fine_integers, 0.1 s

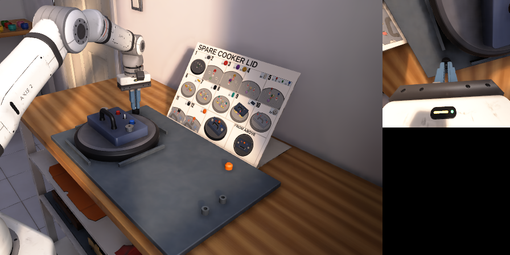R 763 138 49, 0 1 -100, -83 56 1, 7. Base. Camera -113 -517 557, 79 38 -48, 45 -89 3
76255,13777,4935,-14712,27754,129,662,0,0,0

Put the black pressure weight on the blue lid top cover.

76163,13700,5596,-14703,27737,120,0,12,0,-3
